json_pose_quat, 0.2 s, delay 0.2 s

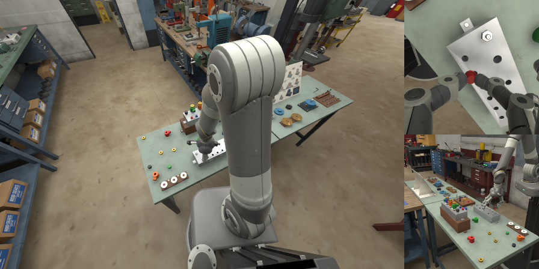R 411 91 114, 5 -2 -100, 98 -18 5, 9, tips 0 -19 175, 30 98 175, 0 14 178, -30 100 175. Base. Camera 13 150 867, 59 -6 -81, -9 -100 0
{"arm": {"position": [0.411, 0.091, 0.114], "rotation": [0.023, 0.767, 0.642, 0.012], "gripper": 0.009, "thumb": [0.000, -0.019, 0.175], "index": [0.030, 0.098, 0.175], "middle": [0.000, 0.014, 0.178], "ring": [-0.030, 0.100, 0.175]}, "base": [0.000, 0.000, 0.000]}

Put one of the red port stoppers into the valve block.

{"arm": {"position": [0.404, 0.110, 0.098], "rotation": [0.020, 0.766, 0.642, 0.014], "gripper": 0.000, "thumb": [0.000, -0.009, 0.171], "index": [0.030, 0.094, 0.176], "middle": [0.000, 0.000, 0.172]}}
